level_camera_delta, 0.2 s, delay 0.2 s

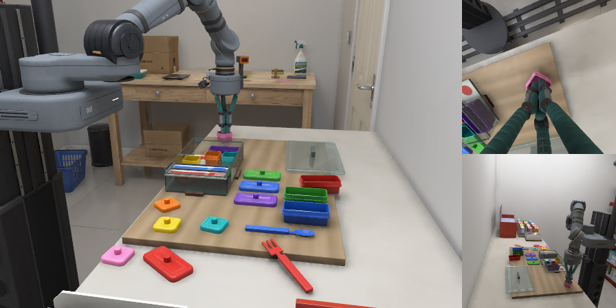R -21 360 1274, 0 100 0, -23 0 97, 2. Base. Camera 409, 0 33 95, 100 0 0

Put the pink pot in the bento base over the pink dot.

R500503500500500500517 B500500500
